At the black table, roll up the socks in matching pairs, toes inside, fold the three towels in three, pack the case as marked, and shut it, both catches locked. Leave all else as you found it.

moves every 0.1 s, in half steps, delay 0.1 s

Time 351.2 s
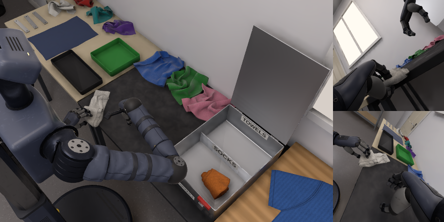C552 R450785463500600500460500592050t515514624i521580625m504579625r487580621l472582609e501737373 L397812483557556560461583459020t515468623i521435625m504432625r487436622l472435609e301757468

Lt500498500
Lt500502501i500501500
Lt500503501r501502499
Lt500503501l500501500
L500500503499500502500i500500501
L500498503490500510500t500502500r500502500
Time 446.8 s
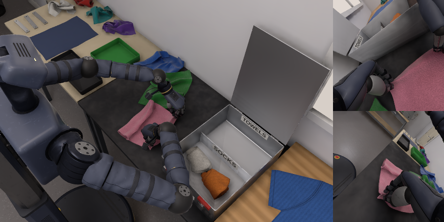C552 R475801441500600500432500574001t514536626i520552626m503552626r487547622l472549609e505738348 L505801480501600500418500557000t515463625i521447626m505448626r488453622l472451609e410738498

R488434496500506500500 L494434491499504502500
R483422496500508500500 L493420485500506500500
R483418493500508500500 L491416484500506500500
R483418493500506500500 L492416487500504500500e498458520
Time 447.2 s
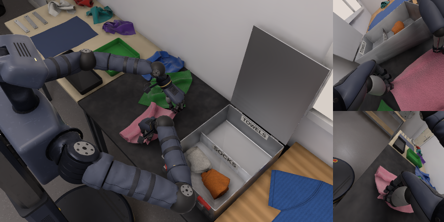C552 R473788440500600501436500577001t514536626i520552626m503552626r487547622l472549609e507732346 L504788478500600500419500559000t515463625i521447626m505448626r488453622l472451609e408731503

R485418494499506502500m502489494 L494418488500504500500e499454519
R485418494499506502500 L494420488499506502500
R485418494498506499500 L493418485
R492420487498506499500 L500418478500504500500
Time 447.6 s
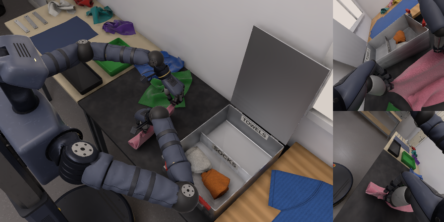C552 R470771439500600501439499580001t514536625i520552626m503552626r487547622l472549609e509726345 L503771475500600500422500562000t515463625i521447626m505448626r488453622l472451609e408722507

R504422476500506500500 L513422468500504500500
R516426467 L521424459
R519426462499504502500e496458463 L526424455500502500500e532452476
R518424464e496458463 L525424457
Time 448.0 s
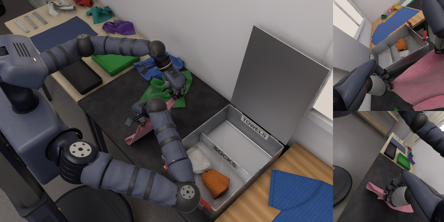C552 R470754434501600501443500582002t513536625i520552626m503552626r487547622l472549609e509719341 L505754469500600500423500564000t515463625i521447626m505448626r488453622l472451609e412714505

R517424465500504500500 L523424460500502500500
R517424468 L523424460500504500500
R518426467499504502500 L523424460e530442460
R514444473 L519444469e522448469
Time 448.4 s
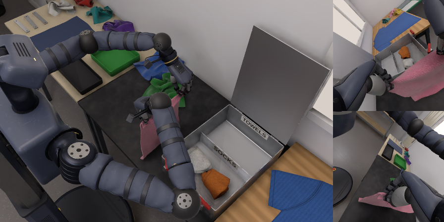C552 R474738427501600501445500583002t513536625i520552626m503552626r487547622l472549609e508711334 L510738460500600500424500565000t515463625i521447626m505448626r488453622l472451609e419704498

R506474487 L509474487e507472486
L501496498e502496497
hold
hold
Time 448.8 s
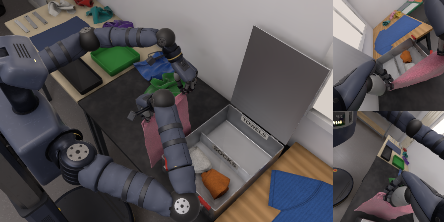C552 R476730423500600500446499584002t513536625i520552626m503552626r487547622l472549609e507709332 L513730456500600500425500566000t515463625i521447626m505448626r488453622l472451609e421697494

hold
hold
R498500499 L500498497
hold
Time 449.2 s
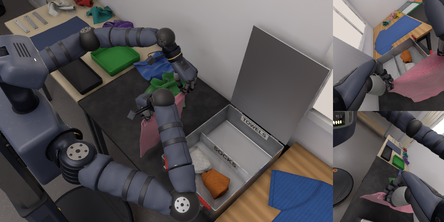C552 R476730423500600500446500584002t513536625i520552626m503552626r487547622l472549609e507709332 L513730456500600500425500566000t515463625i521447626m505448626r488453622l472451609e421697494

hold
hold
L498500499
hold
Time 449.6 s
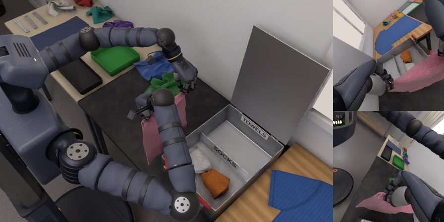C552 R476730423500600500446500584002t513536625i520552626m503552626r487547622l472549609e507709332 L513730456500600500425500566000t515463625i521447626m505448626r488453622l472451609e421697494

hold
hold
hold
hold
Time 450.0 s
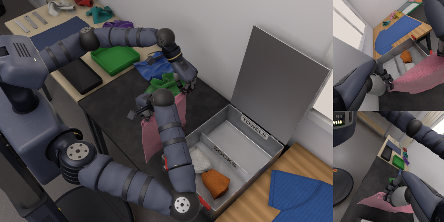C552 R476730423500600500446500584002t513536625i520552626m503552626r487547622l472549609e507709332 L512730456500600500425500566000t515463625i521447626m505448626r488453622l472451609e421697494

hold
hold
hold
hold
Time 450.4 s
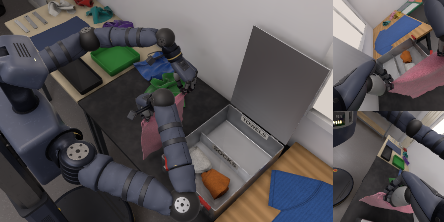C552 R476730423500600500446500584002t513536625i520552626m503552626r487547622l472549609e507709332 L512730456500600500425500566000t515463625i521447626m505448626r488453622l472451609e421697494

hold
hold
hold
hold
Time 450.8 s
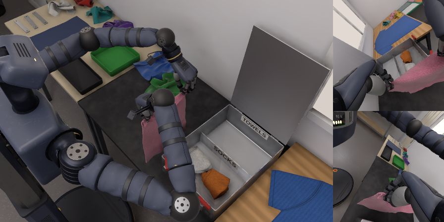C552 R476730423500600500446500584002t513536625i520552626m503552626r487547622l472549609e507709332 L512730456500600500425500566000t515463625i521447626m505448626r488453622l472451609e421697494

hold
hold
hold
hold
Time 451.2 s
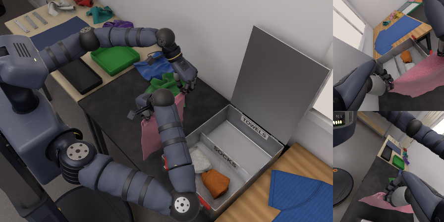C552 R476730423500600500446500584002t513536625i520552626m503552626r487547622l472549609e507709332 L512730456500600500425500566000t515463625i521447626m505448626r488453622l472451609e421697494

hold
hold
hold
hold
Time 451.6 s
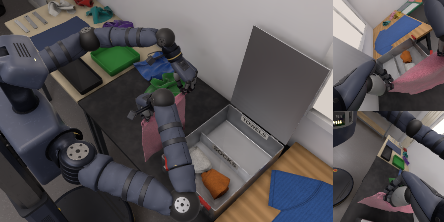C552 R476730423500600500446500584002t513536625i520552626m503552626r487547622l472549609e507709332 L512730456500600500425500566000t515463625i521447626m505448626r488453622l472451609e421697494

hold
hold
hold
hold
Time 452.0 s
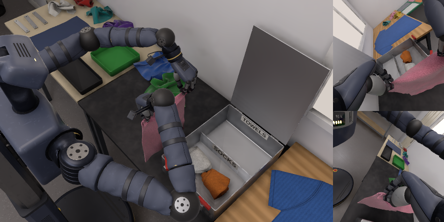C552 R476730423500600500446500584002t513536625i520552626m503552626r487547622l472549609e507709332 L512730456500600500425500566000t515463625i521447626m505448626r488453622l472451609e421697494

hold
hold
hold
hold
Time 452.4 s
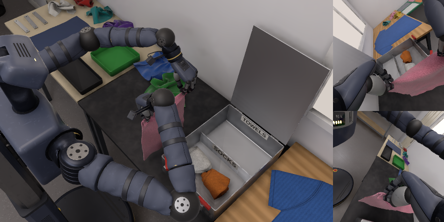C552 R476730423500600500446500584002t513536625i520552626m503552626r487547622l472549609e507709332 L512730456500600500425500566000t515463625i521447626m505448626r488453622l472451609e421697494

hold
hold
hold
hold
R498526499 L498526499e497498505
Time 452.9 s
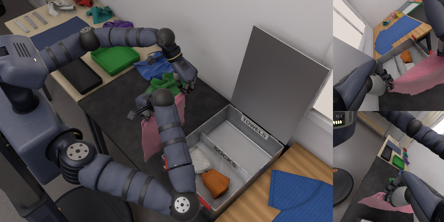C552 R476730423500600500446500584002t513536625i520552626m503552626r487547622l472549609e507709332 L512730456500600500425500566000t515463625i521447626m505448626r488453622l472451609e421697494

R497550500 L497550500e496510509
R490550510 L489550512e485526521
R482534522 L480536522
R476530527 L475530529
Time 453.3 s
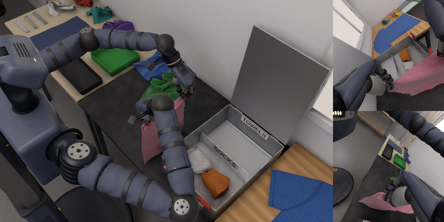C552 R475738424500600500446500584002t513536625i520552626m503552626r487547622l472549609e507711331 L512738456500600500425500566000t515463625i521447626m505448626r488453622l472451609e420699496

R472530529 L474530531
R466536535 L469536534
R464540541 L464540541
R461544546 L460544547
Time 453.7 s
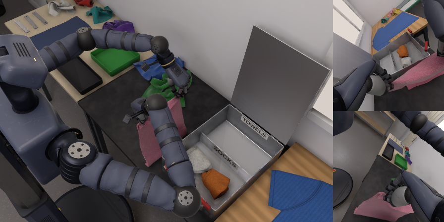C552 R470745430500600500446500584002t513536625i520552626m503552626r487547622l472549609e509715338 L506745463500600500425500566000t515463625i521447626m505448626r488453622l472451609e414704503

R459544549 L459544549
R457544548501500498500e508522566 L457546548e454522534
R458544546 L458544546
R461542541 L461542541
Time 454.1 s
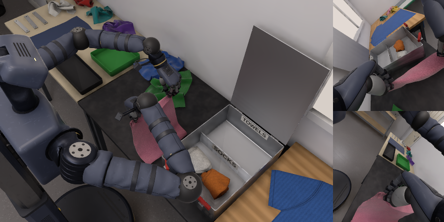C552 R461755440500600500446500584002t513536625i520552626m503552626r487547622l472549609e511720352 L497754473500600500425500566000t515463625i521447626m505448626r488453622l472451609e404710511

R465540536 L465542539
R468540536 L467540538
R468540536 L468540536
R467540538 L468540536
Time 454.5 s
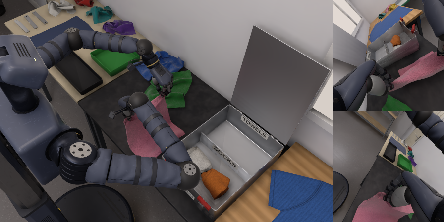C552 R453763449500600500446500584002t513536625i520552626m503552626r487547622l472549609e511727363 L489763481500600500425500566000t515463625i521447626m505448626r488453622l472451609e396715517

R467540538 L467540538
R467540538 L467540538e465514515
R467542538 L467542538
R464544541 L464544541
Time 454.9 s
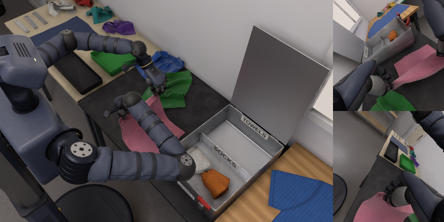C552 R446772457500600500446500584002t513536625i520552626m503552626r487547622l472549609e508733374 L482772489500600500425500566000t515463625i521447626m505448626r488453622l472451609e388720520

R460548543 L462548544
R458550546 L460550547
R458550546 L457550548
R460550547 L458550546
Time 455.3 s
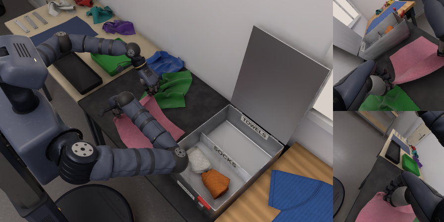C552 R438783466500600500446500584002t513536625i520552626m503552626r487547622l472549609e502741385 L474782498500600500425500566000t515463625i521447626m505448626r488453622l472451609e380725522

R463546543 L462548544e468514504
R476528524 L476530527
R492508509
hold
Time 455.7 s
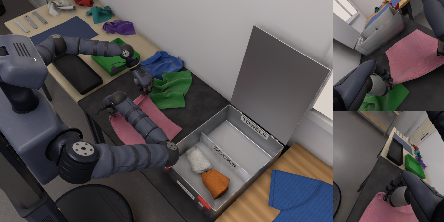C552 R430791475500600500446500584002t513536625i520552626m503552626r487547622l472549609e496746393 L466792507500600500425500566000t515463625i521447626m505448626r488453622l472451609e373728523

L501498498
hold
hold
R499500502 L500500503
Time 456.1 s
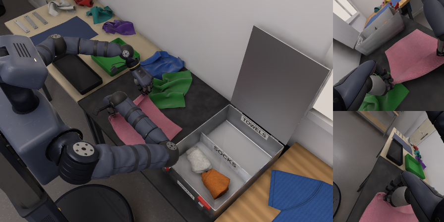C552 R430791474500600500446500584002t513536625i520552626m503552626r487547622l472549609e495747393 L466792507500600500425500566000t515463625i521447626m505448626r488453622l472451609e373728523

L500498503
hold
hold
hold
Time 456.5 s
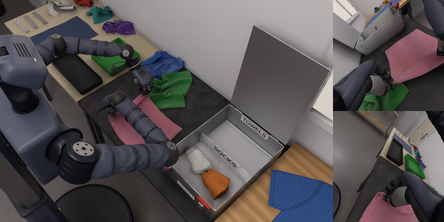C552 R430792475500600500446500584002t513536625i520552626m503552626r487547622l472549609e495747394 L466791507500600500425500566000t515463625i521447626m505448626r488453622l472451609e373728523

hold
R508506489 L506506487
R515512474 L515512474
R520516468 L520516468
R520514468 L520514468
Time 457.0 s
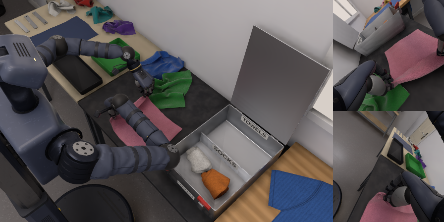C552 R432793471500600500446500584002t513536625i520552626m503552626r487547622l472549609e496747391 L468793504500600500425500566000t515463625i521447626m505448626r488453622l472451609e374729522

R522510469 L523512467
R524508468e518490464 L524510468
R527508468 L527508468
R530508467 L528506466
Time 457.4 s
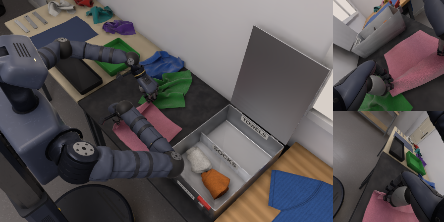C552 R437795465500600501446500584002t513536625i520552626m503552626r487547622l472549609e500747383 L473796497500600500425500566000t515463625i521447626m505448626r488453622l472451609e380731520

R528506466 L528506466
R527506468 L527508468e532500486
R527510468 L527508468
R527512468 L529510469
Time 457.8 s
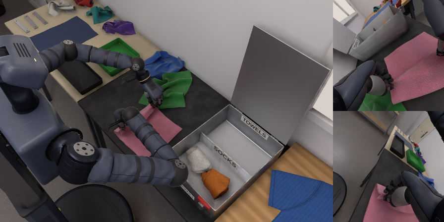C552 R444797458500600501446499584002t513536625i520552626m503552626r487547622l472549609e503745374 L480797490500600500425500566000t515463625i521447626m505448626r488453622l472451609e386732517

R528512466 L528512466
R526510469 L526512469
R515512481 L514512483
R504514498 L502514497
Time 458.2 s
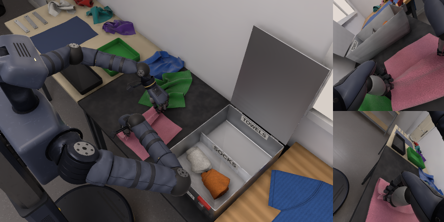C552 R449800451500600501446500584002t513536625i520552626m503552626r487547622l472549609e504743365 L486800484500600500425500566000t515463625i521447626m505448626r488453622l472451609e393733513

R497516505 L497514505
R495516507 L495514507
R494516505 L494516505
R492516509 L493516507
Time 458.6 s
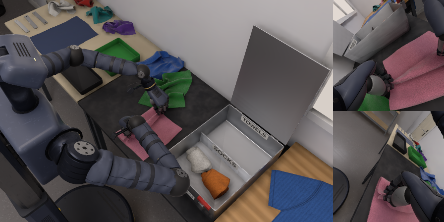C552 R449803452500600500446500584002t513536625i520552626m503552626r487547622l472549609e504744364 L485803485500600500425500566000t515463625i521447626m505448626r488453622l472451609e393735512

R490516510 L490516510
R490514510 L490514510
R493508507 L494510508
L498504503
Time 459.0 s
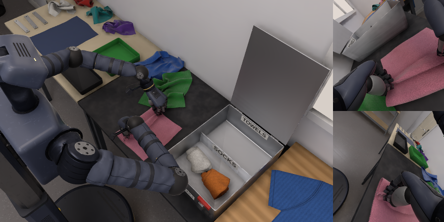C552 R447806454500600500446500584002t513536625i520552626m503552626r487547622l472549609e502746367 L483806486500600500425500566000t515463625i521447626m505448626r488453622l472451609e391737512

hold
R501500498
hold
hold
hold
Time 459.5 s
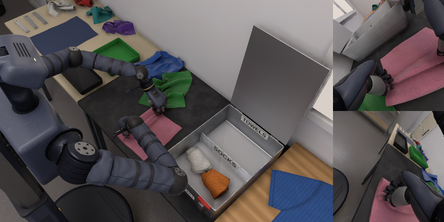C552 R447806454500600501446500584002t513536625i520552626m503552626r487547622l472549609e502747367 L483806487500600500425500566000t515463625i521447626m505448626r488453622l472451609e391737512

R503502495t505533485i499482492m501491495r500502500l500501500 Lt504470486i499518492m500508495r500498500l500498500
R507502493t503516494i500496498m501502498r500510501l499507501 L503498500t502486494i500504497m499498498r499490501l499491501
R506500492t502496498i500512499m501511499r499522502l499518501 L504498498t501506499i502490499m499490499r499481500l499481501
R503500495t501488499i499516500m501515500r500519500l500520500 L505500496t502514500i503486500m500485500r500484500l500481500
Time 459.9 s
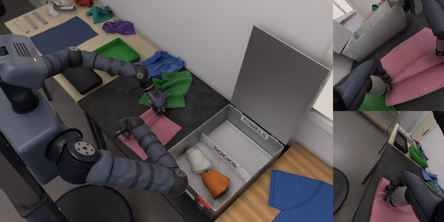C552 R448806453500600500446500584003t514537625i521554626m503556626r487554623l471554610e502746366 L483806487500600500425500566002t514462624i519445626m504445625r487447622l471445610e391737512

R503500495t501485500i500516500m501514500r501512499l501513499 L505500496t501517500i501485499m500485500r501492499l501487499
R503500495t500490501i500509500m500507500r501504498l501506499 L505500496t500510501i501492500m500491501r501493500l501494499
R502500494t500497500i500502499 L506498495t500503500i500498500m500498500r500495500
R502500494 L505500493t500499500
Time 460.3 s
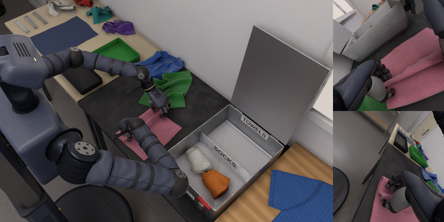C552 R448806452500600500446500584032t515523625i521570626m504570625r488570622l472571609e503746365 L484806486500600500425500566032t515477624i521430625m504430625r488432622l472429609e392737512

R505496493t500501500 L503498495
R505492493 L504494498
R502486497 L504486498
R501482498 L501480498e503484507
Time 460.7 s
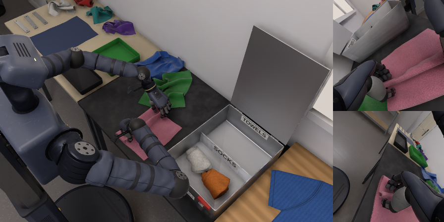C552 R449805451500600500446500584031t515524625i521569625m504570625r488570621l472572609e503745363 L485805485500600500425500566030t515476624i521431626m504431625r487430622l472428609e393737511

R501476498 L500474500e500480510
R500470500 L500470500
R500466500 L500468500
R500468500 L500468500
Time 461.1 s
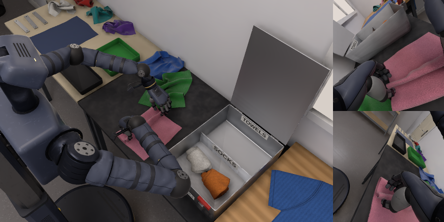C552 R449800451500600501446500584031t515524625i521569625m504570625r488570621l472572609e504743363 L486800485500600500425500566030t515476624i521431626m504431625r487430622l472428609e393734513

R500480500 L498480499
hold
hold
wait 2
L501500498
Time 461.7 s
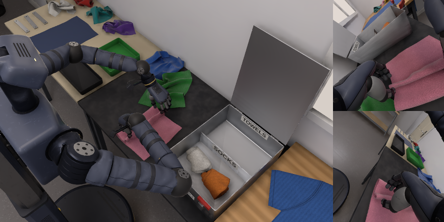C552 R449796451500600500446500584031t515524625i521569625m504570625r488570621l472572609e505741363 L485796485500600500425500566030t515476624i521431626m504431625r487430622l472428609e393732514

hold
L501500498
hold
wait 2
R503530500507490505500 L503530492505506506500
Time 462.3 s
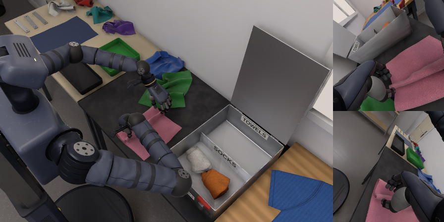C552 R449796451500600500446500584031t515524625i521569625m504570625r488570621l472572609e505741363 L486796484500600500425500566030t515476624i521431626m504431625r487430622l472428609e393732514

R504558501513482509500 L506560487511512512500
R507554500510488507500 L505554489
R506530499e498502499 L503528495
R498516499 L499516502503500500500
